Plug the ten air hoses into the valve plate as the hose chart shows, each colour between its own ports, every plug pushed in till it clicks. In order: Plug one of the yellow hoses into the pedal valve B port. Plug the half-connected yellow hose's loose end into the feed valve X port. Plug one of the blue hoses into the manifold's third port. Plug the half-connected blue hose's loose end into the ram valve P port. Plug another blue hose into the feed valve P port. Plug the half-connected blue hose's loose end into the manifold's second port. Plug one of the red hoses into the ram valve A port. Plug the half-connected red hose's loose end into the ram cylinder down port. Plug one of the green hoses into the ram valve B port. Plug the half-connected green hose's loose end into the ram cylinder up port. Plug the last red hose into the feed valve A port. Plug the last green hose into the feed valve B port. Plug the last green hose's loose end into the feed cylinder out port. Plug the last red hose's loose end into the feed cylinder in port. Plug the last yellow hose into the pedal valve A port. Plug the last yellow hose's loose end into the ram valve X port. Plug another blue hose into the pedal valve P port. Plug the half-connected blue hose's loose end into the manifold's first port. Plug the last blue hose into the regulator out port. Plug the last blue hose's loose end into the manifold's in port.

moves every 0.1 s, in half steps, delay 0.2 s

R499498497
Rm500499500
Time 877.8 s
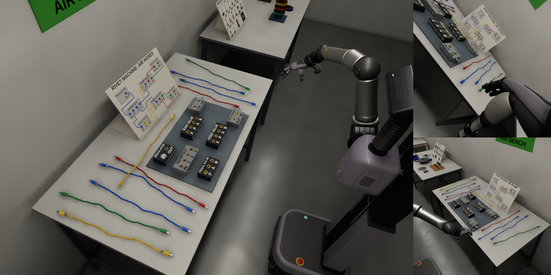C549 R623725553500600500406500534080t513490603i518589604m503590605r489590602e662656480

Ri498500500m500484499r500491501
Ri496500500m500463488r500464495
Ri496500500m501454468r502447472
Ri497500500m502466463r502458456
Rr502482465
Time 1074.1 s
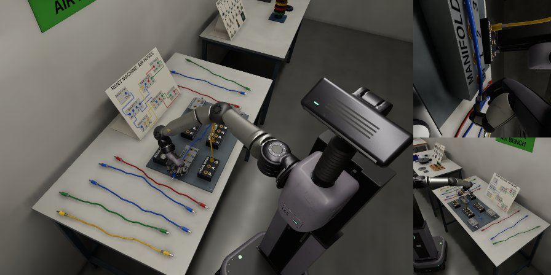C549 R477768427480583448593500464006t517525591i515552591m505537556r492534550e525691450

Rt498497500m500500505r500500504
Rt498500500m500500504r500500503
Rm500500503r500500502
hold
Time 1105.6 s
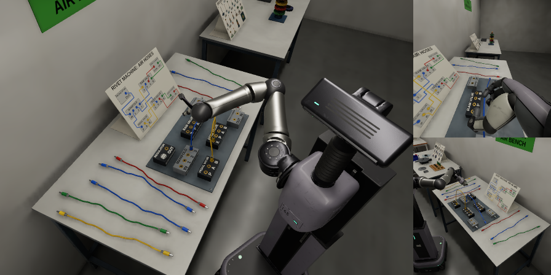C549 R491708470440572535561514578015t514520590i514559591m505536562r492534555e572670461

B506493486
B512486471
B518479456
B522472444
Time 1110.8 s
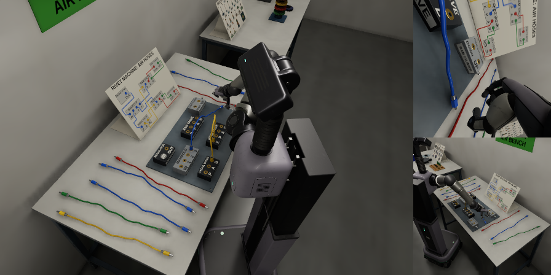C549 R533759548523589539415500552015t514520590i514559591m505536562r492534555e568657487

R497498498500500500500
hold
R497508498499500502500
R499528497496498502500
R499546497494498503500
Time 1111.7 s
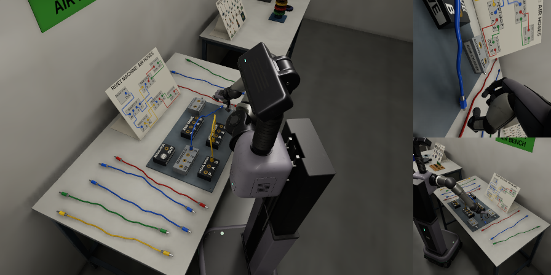C549 R533767548521591536414500551015t514520590i514559591m505536562r492534555e569664490

R499532497
R498522499
R498510499
hold
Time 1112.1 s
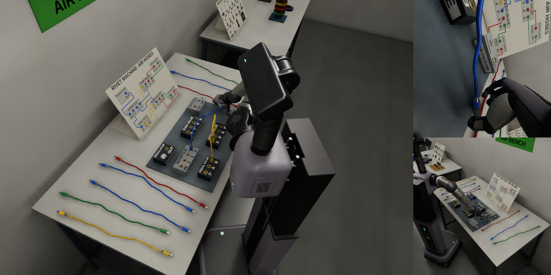C549 R533774548520591535414500550015t514520590i514559591m505536562r492534555e570670492

hold
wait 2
Rt500505500i500495500
R501496498
Ri500495500
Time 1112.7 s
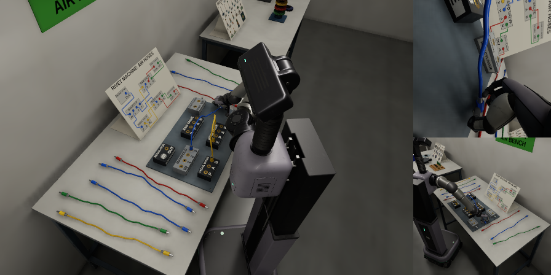C549 R533774548520591535414500551014t514521590i514558591m505536562r492534555e570670492

Ri500495500
Rt500501500i500495500
Rt500502500i500495500
Rt500503500i500495500
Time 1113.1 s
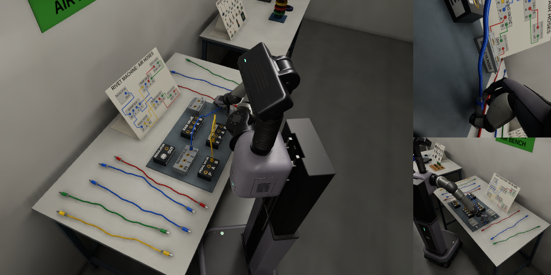C549 R533774548520591535414500551006t514525590i515552592m505536562r492534555e570670492

Rt500501500i500497500
Rt501509495i502491494m500500499r500500499
Rt502519488i504482486m500500497r500500498
Rt504526482i506478480r500500497
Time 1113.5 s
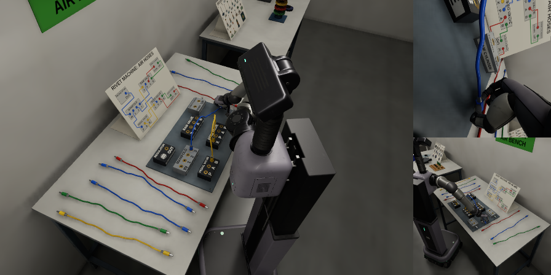C549 R533774548520591535414500551003t514526590i515548592m505536562r492534555e570670492

Rm500500497
Rt504527481i506476480m500500497r500500498
Rt504527480r500500498
Rm500500497r500500498
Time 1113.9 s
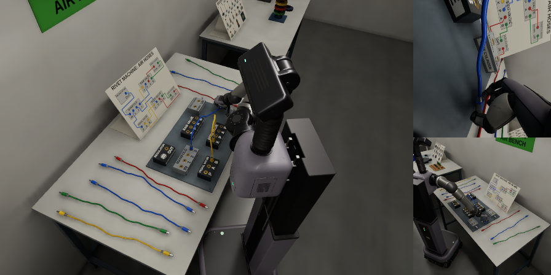C549 R533774548520591535414500551002t515527591i515548591m506536558r492534552e570670491

hold
Rm500500497r500500498
R498490499
R497472498
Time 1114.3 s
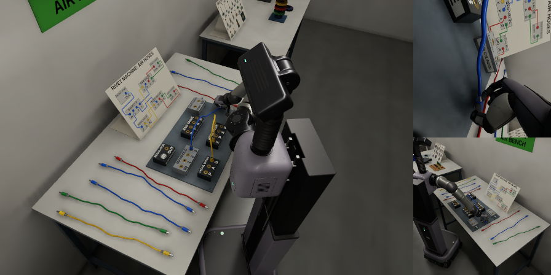C549 R533774548520591535414500551002t516527591i515548592m506536555r492534549e570670491

R493446496498500499500t502526479m500501499r500501499
R487418490491500499500
R475410483480498502500
R463416476465496505500m500501499r500501499
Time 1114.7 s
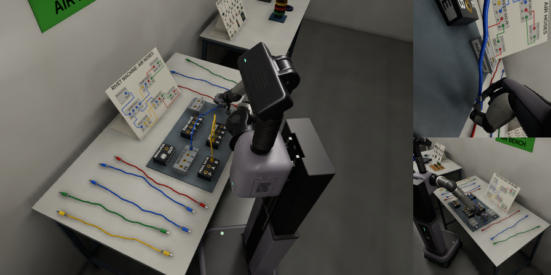C549 R532765547521592533414501551002t517528591i515548592m506537553r492535548e569664490

R454434471453494510500
R450448466445492512500
R447458464444492513500
R446464462443490515500
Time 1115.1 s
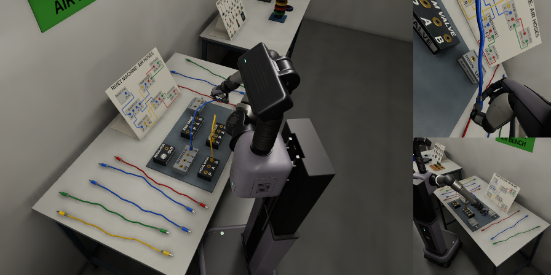C549 R525754542515599508412510546003t517528591i515548592m506538552r492535547e568655486

R445472459443488515500
R445478456443486515500
R444484453443486515500
R442488452444484516500
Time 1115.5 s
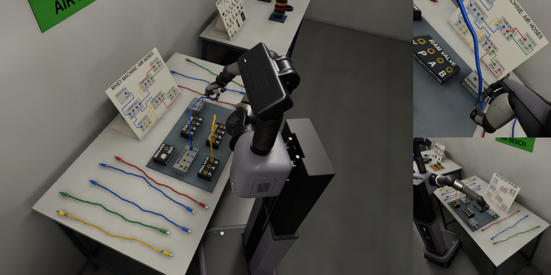C549 R517750535508598480408515537002t517528591i515548592m506538552r492535547e567658488

R441492450444482516500
R442496445447480515500
R442498441449478516500e455552529
R441502438452476516500
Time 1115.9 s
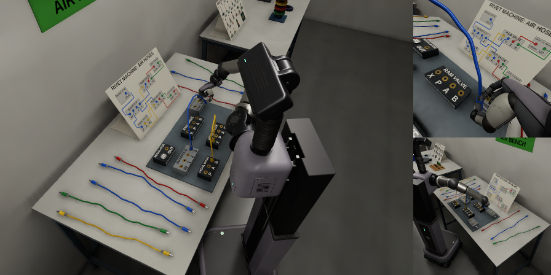C549 R507749526503587451404516523002t517528591i515548592m506538552r492535547e562666493

R441504434453474517500
R442508432456472516500
R448512435459472515500
R456516440464474514500
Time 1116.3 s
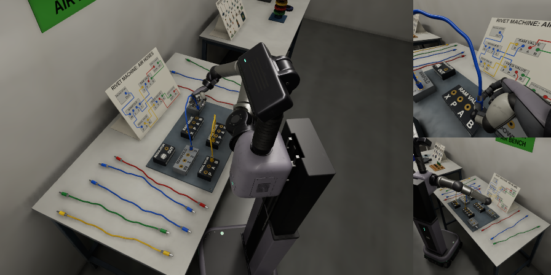C549 R496749514505569427401510502002t517528591i515548592m506538552r492535547e555675497

R466518450470478512500
R476520461477486512500
R486518476485492510500
R494512487493496505500
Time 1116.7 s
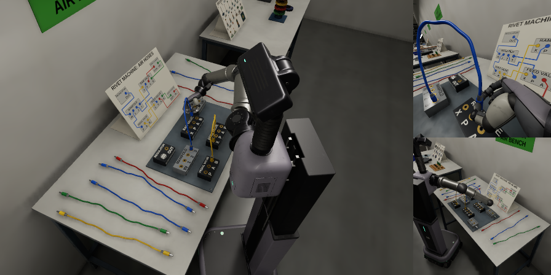C549 R491751507510557418401503490003t517528591i515548592m506538552r492535547e546683499

hold
hold
hold
R502506485510500503500
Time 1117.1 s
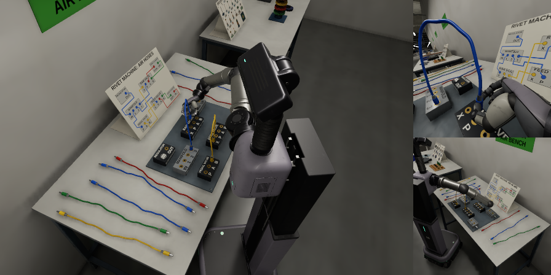C549 R491753505510554416401500488003t517528591i515548592m506538552r492535547e544685500

R503514474519500507500
R505524468526500511500t500526478i506475478r500501499
R504528470526500511500
R502526480519500507500
R500522488
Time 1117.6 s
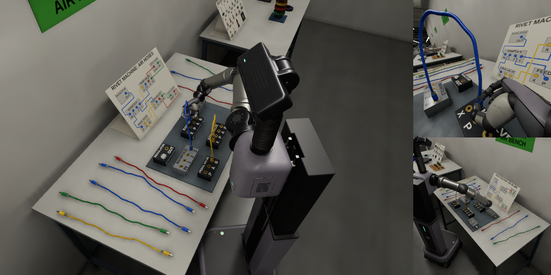C549 R491757501507564423401497488003t515528591i515549592m506538552r492536547e549682499

R499516495
R498512496t504525480
R498508496
R498508496
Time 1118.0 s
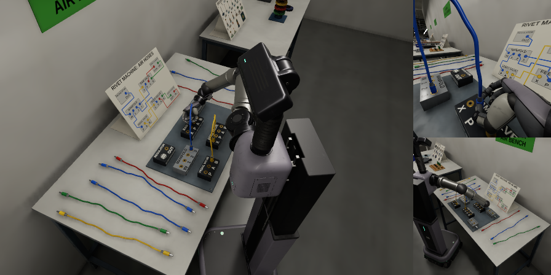C549 R491760500506567426401496488002t513529591i516549593m506538552r492536546e549682499

hold
R498510499
R501512498
R504514498
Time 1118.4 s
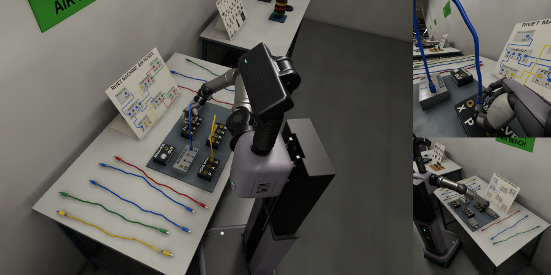C549 R491760500506567426401496488002t514529591i516549593m506538552r492536546e548683499

hold
R502514497
hold
hold
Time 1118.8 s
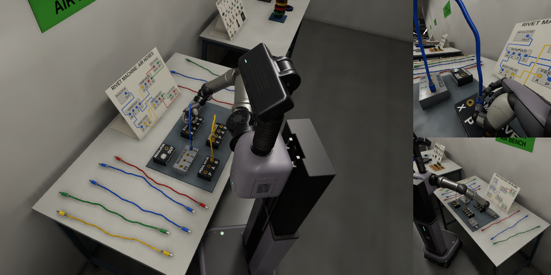C549 R491761500506567426401496488002t514529590i516549593m506538552r492536546e548683499

hold
hold
hold
R499500497
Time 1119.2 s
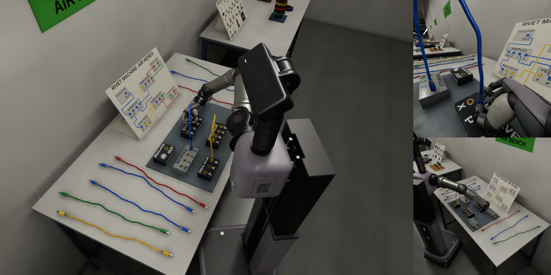C549 R491761500506568426401496488002t513529590i516550593m506538552r492536546e548683499

R502496497
R505494499
R510494499
Rt505524482i506474476
R505498499
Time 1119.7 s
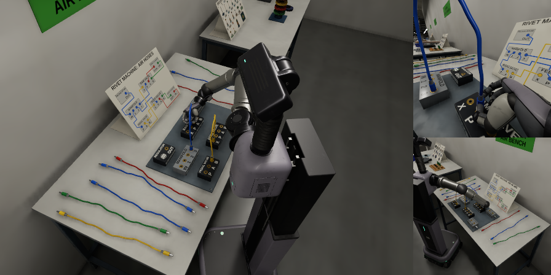C549 R492761500506567426401496488002t512529590i516549593m506538552r492536546e549683499

R499500497
R495500497
R491500495
R491500492
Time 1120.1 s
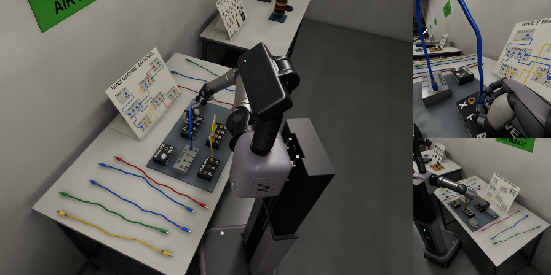C549 R493761500506567426401496488002t512529590i515549593m506538552r492536546e549682499

hold
hold
R501500498
R504500500
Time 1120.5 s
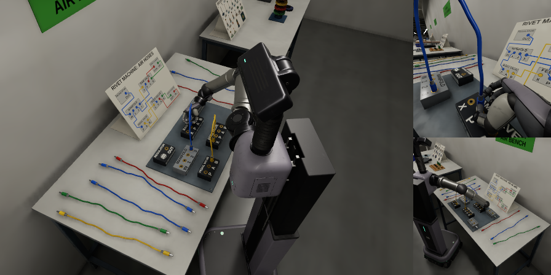C549 R491761500506567426401496488002t512529590i515549593m506538552r492536546e549683499

R508500502
R507500504
R505500503
hold
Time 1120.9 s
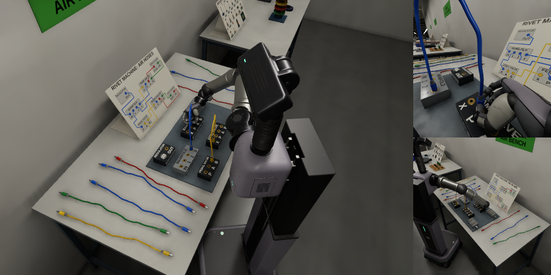C549 R492761500506567426401496488002t512529590i515549593m506538552r492536546e549683499

R498500496
R494500494
R491502492
R491502492
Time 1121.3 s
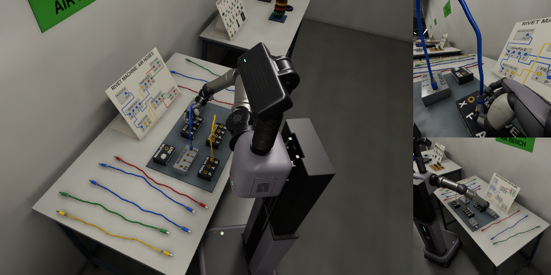C549 R493761501506567426401496488002t512529590i515549593m506538552r492536546e549683499

Rt506524482i506474475
R496502495
R498504496
R499506497
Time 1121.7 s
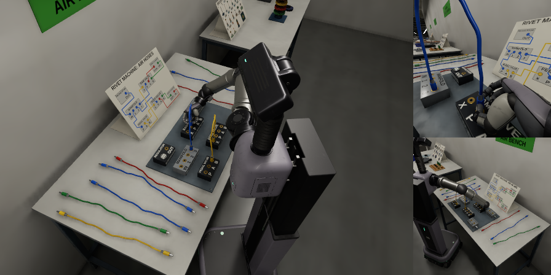C549 R492762500506567426401496488002t513529590i516549593m506538552r492536546e549683499

hold
hold
R498502496
hold
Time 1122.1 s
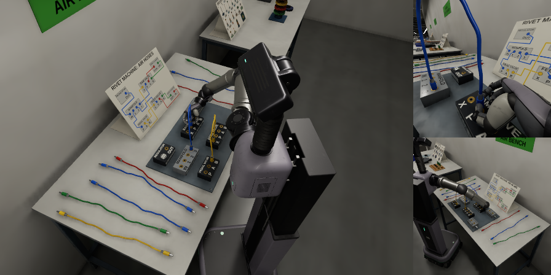C549 R492762500506567426401496488002t514529590i516549593m506538552r492536546e548683499

hold
R498508496
R497514498
hold
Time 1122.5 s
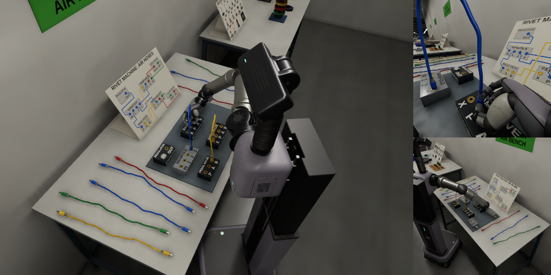C549 R492762500506567426401496488002t514529590i516549593m506538552r492536546e548683499

hold
hold
hold
hold
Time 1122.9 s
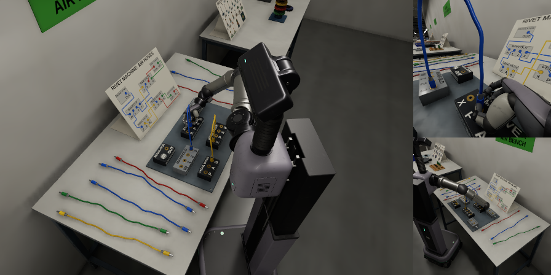C549 R492764500506567426401496488003t515528590i516549592m506538552r492536546e547684499

R499512497500484500500
R499520495500470500500
R499520495501456498500
R499518495501452498500
R499514495501450498500i506475478
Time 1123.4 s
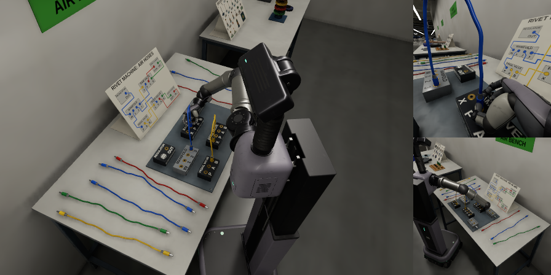C549 R492765500518567428404496472003t517528590i516549592m506538552r492536546e542687500

R499514495499456497500
R500510496499482497500
R502506497501512498500
R504508498501534498500
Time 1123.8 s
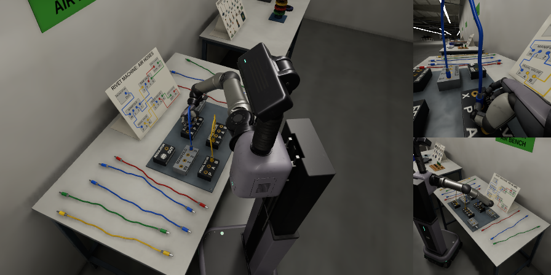C549 R492766500532567433412496453003t517528590i515549592m506538552r492536546e533691499

R504508498500542500500
R504508498500532500500
R502508497501520498500
hold
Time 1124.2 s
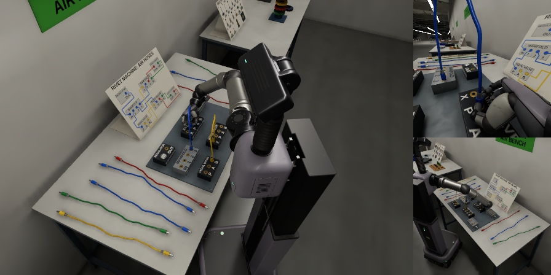C549 R492766500517568428404495472003t517528590i515549592m506538552r492537547e540688500

hold
hold
R501512498499514497500
R501516498499526497500e512492500
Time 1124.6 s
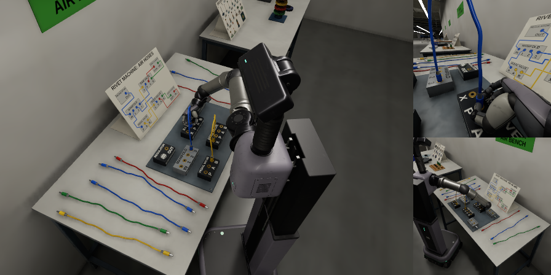C549 R492766500516568428403495474003t517528590i515549592m506538552r492537547e541688500

R503516499499526497500e512492500
Re504496500
R501516498
hold
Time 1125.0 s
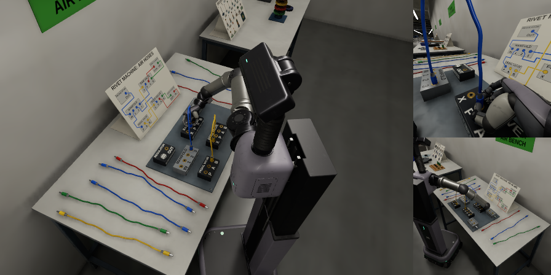C549 R492766500507568427401495485003t517528590i515549592m506538552r491536547e544686500

hold
R499508497499502497500t501514492i503485491
R499500497500500500500t499500500i500499500
R499498497t500498500i500501500
R500496500t500497500i500503500
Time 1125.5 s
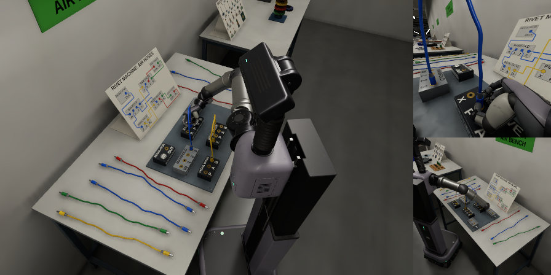C549 R492766500507568427401495486003t517528590i515549592m506538552r492536546e545686500

R497494512t500496500i500504500
R497490526499500502500t499493500i499508500m500499502r500499502
R494488534497500512500t498495501i499508500m500500505r500499504
R496486535498500524500m500500505r500499504
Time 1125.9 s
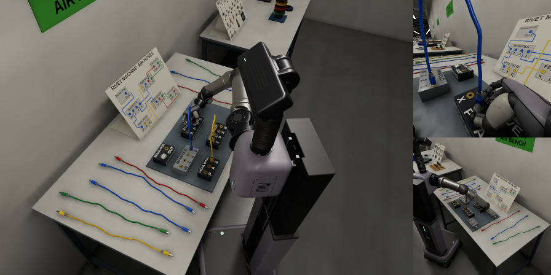C549 R492765502507568427401494486011t516522590i515554592m506538553r492536547e544686500

R495486529495500532500m500500505r500499505
R497488521495500532500t499500500m500499504r500499504
R497492512497500521500m500499504r500499504
R498494503
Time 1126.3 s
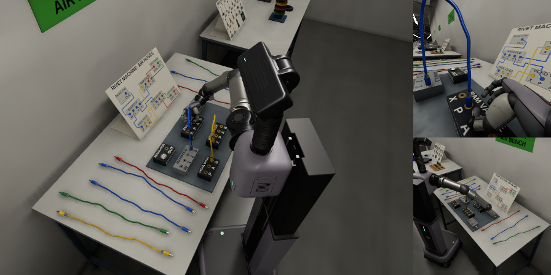C549 R491763507498567426403482486016t515520591i514559592m506537559r492535552e540689500

R498496499500500504500
Rr500500501
hold
hold
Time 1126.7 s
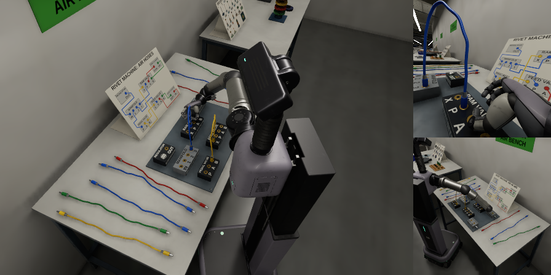C549 R490763509493566425404474486016t514520591i514559592m506537562r492534555e539690500

R500472500503500499500
R502440501504500500500
R502398504509500501500e576446496
R503368506511498502500
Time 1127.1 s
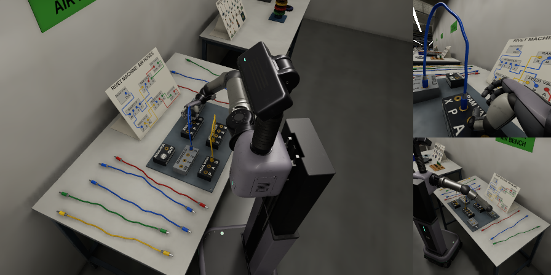C549 R490759509493566425404475486016t514520591i514559592m506537562r492534555e543688500

R502344508513496501500
R501334510514496504500
R501334510512496503500
R501344510512498503500e538440478
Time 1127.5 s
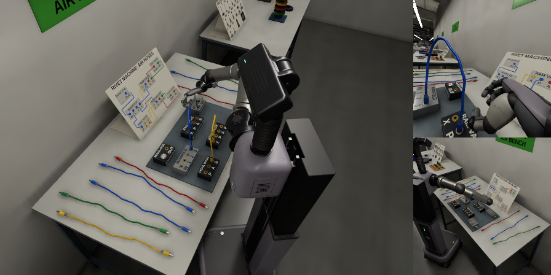C549 R491733511494572431405475482016t514520591i514559592m506537562r492534555e556677497

R500362507511498502500e524448482
R500386504508498502500e514458485
R499426502
hold
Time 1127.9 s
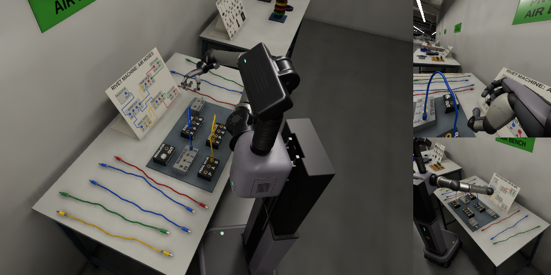C549 R491712512494576435405475480016t514520591i514559592m506537562r492534555e562667494

R498488499500500500500
hold
hold
hold
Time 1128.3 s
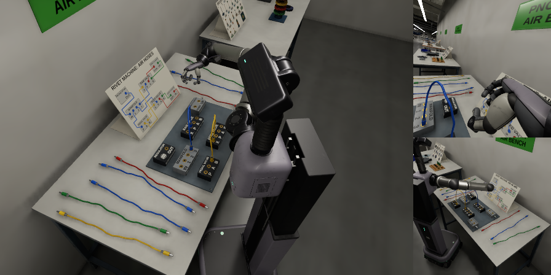C549 R491708513494576436405475479016t514520591i514559592m506537562r492534555e562666493

B499498499
B496493495
B491486489
B487478483
B482470478
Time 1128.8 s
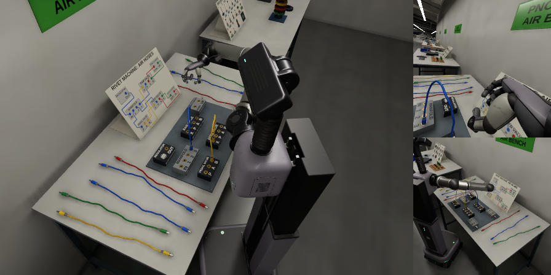C549 R495708518493576436405475481016t514520591i514559592m506537562r492534555e565666496

B478463473
B473457468
B470451464
B467447460
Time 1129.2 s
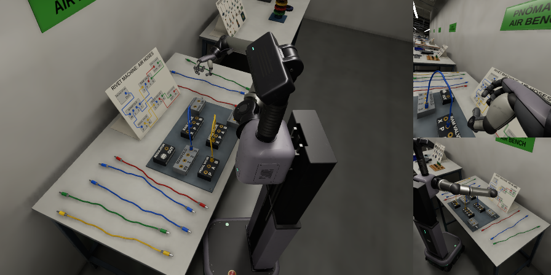C549 R514708540487576437404475489016t514520591i514559592m506537562r492534555e580666511

B465443457
B463441455
B461438454
B460438453
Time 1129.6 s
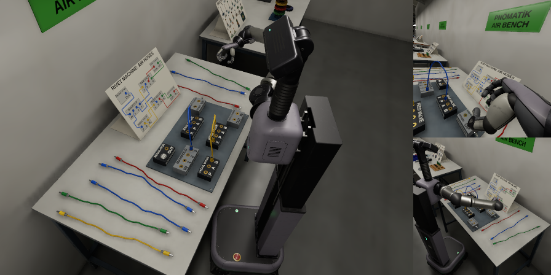C549 R541708567480576438403475500016t514520591i514559592m506537562r492534555e606666533

B460438453
B462439454
B463441455
B465444458
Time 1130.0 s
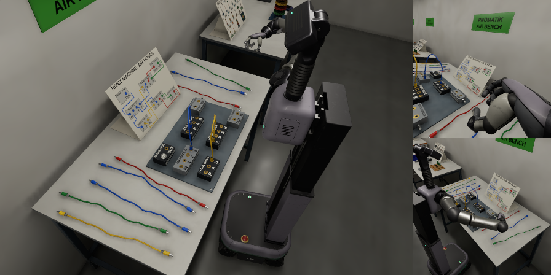C549 R579708595472576441404475513016t514520591i514559592m506537562r492534555e639666553

R498498496 B467448461
B471452465
B475458468
B479465473
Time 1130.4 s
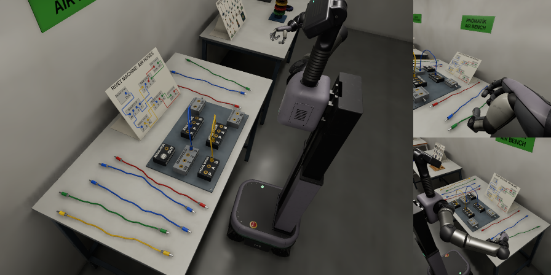C549 R617708617465576445407475525016t514520591i514559592m506537562r492534555e668666566

B483472479
B487479485
B492486490
hold
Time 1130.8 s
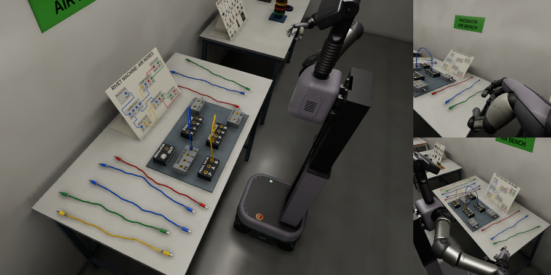C549 R634708625462576447408475530016t514520591i514559592m506537562r492534555e686666572

hold
hold
hold
hold
